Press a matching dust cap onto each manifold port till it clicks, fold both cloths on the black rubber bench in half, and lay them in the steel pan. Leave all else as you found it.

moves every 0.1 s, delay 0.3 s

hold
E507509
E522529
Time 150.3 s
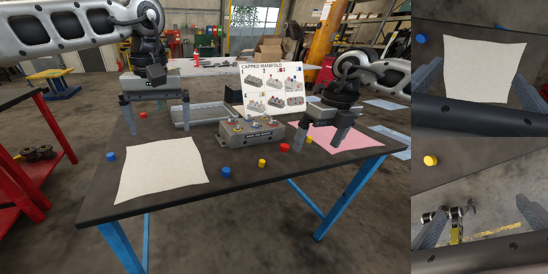C532 R578569337500600500599500516110e616529277 L474550328500600500401500484110e420507281 E491533

E536548
E539551
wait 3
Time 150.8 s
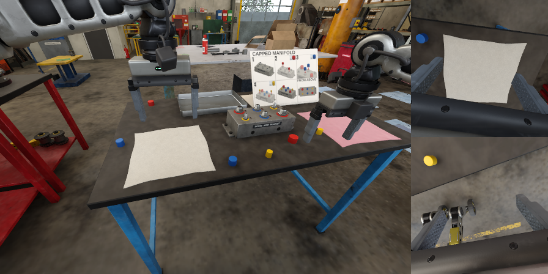C539 R588566330500600500600500507110e620526267 L484546331500600500400500493110e426504289 E496540

hold
hold
hold
hold
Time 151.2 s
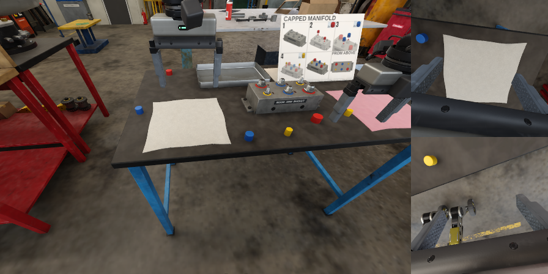C545 R596563324500600500600500500110e623524260 L491544333500600500400500500110e431502295 E500545

R498499495500507500500 L496500498500491500500
R496497489500515500500 L491500495500481500500
R494494483500523500500 L486500492500472500500
R492493480500528500500 L484500491500466500500
R491494479500530500500 L483499491500463500500
R492495480500530500500 L483499491500463500500
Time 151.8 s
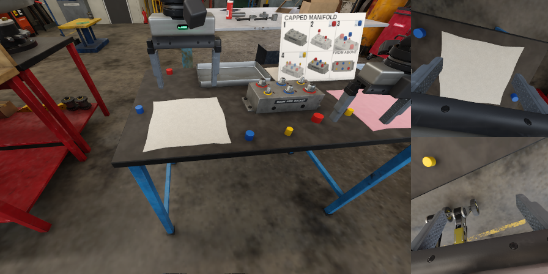C545 R594562321500600500599500485110e624524257 L489544331500600500402500481110e427501294 E500545

R494495484500524500500 L483500490500463500500e482492489
R496496488500517501500 L483500491500463500500e482491488
R497498493500509501500 L482500491499463500500e483493488
L483500491499463500500
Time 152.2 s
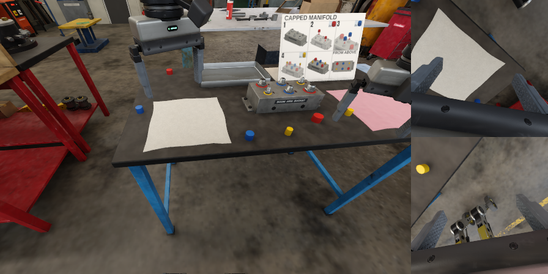C545 R591560313500600500584500445110e626525252 L481544328500600500425500433110e419498290 E500545

R500500501499501500500 L483500491500463500500
L483500490500464500500
L483500490500464500500
L483500491500463500500e485493486
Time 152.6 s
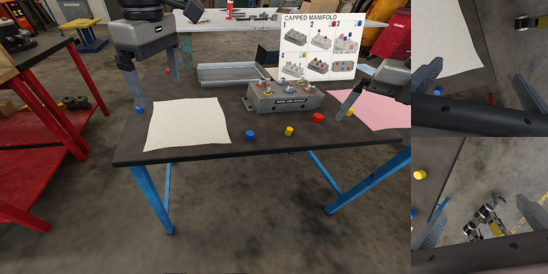C545 R590559310500600500577500436110e626524251 L474544324500600500471500404110e412496285 E500545

L483499491500463500500e486493485
L482500491500463500500e486495485
L483500491500463500500e486496485
L483500490500463500500e487496485
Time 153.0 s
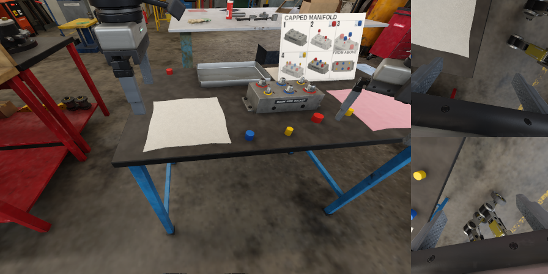C545 R590559310500600500576500435110e626525251 L467544319500600500525500403110e405493279 E500545

L483500490499464500500e487496485
L483500491499464500500
L483500491500463500500
L483500491500464500500
